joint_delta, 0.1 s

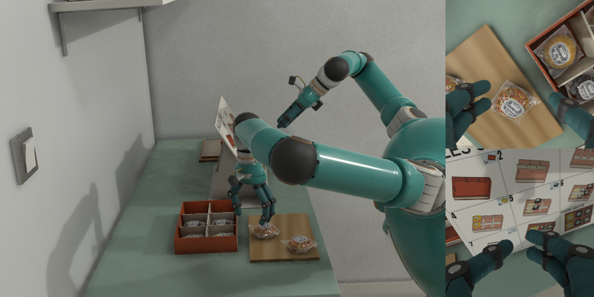R joints 148 87 -76 137 -93 91 -4, 462 -190 230, 71 -3 -71, -5 -100 -1, 15, tips 0 -16 145, 12 16 147, -12 15 147. L joints 136 74 -90 110 -69 86 41, 479 175 85, 1 -1 -100, 92 -38 1, 67, tips 0 43 145, 12 -42 147, -12 -41 147. Torso joints 359. Base. Camera 142 1418 671, 29 -91 -30, -96 -29 -6

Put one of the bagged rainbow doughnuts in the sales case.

R497500498502498498502501t500500500i500500500m500500500 L517517483538509492607501t500500500i500499500m500500500 T502
